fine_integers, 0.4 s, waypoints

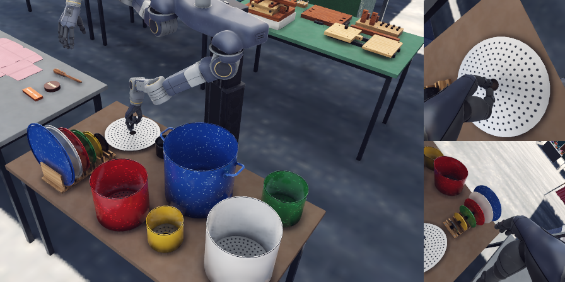R 403 -404 521, -12 -8 -99, 81 57 -14, 96, tips 15 -12 123, 21 106 124, 4 106 125, -13 107 122, -28 104 102. L 218 -230 72, -18 48 -86, -47 72 50, 22, tips 23 -76 100, 22 -112 122, 4 -113 125, -10 -38 59, -21 -37 54. Base. Camera 1007 1223 1345, -50 -58 -64, -78 62 5
40303,-40418,52077,-14199,-27211,1957,9600,1494,-1203,12306,2111,10565,12424,395,10633,12532,-1254,10669,12162,-2814,10437,10222,21807,-23036,7177,8043,-28752,-8219,2190,2335,-7567,10015,2166,-11213,12153,443,-11302,12479,-990,-3764,5905,-2104,-3748,5406,0,0,0

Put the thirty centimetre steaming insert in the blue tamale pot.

40304,-40405,52081,-14203,-27217,1955,9600,1492,-1200,12307,2112,10562,12425,393,10631,12533,-1256,10666,12164,-2815,10434,10224,21720,-22949,5392,8037,-28767,-8105,2186,2315,-7650,9987,2156,-11213,12204,439,-11280,12484,-1012,-3815,5879,-2042,-3754,5424,6,3,3
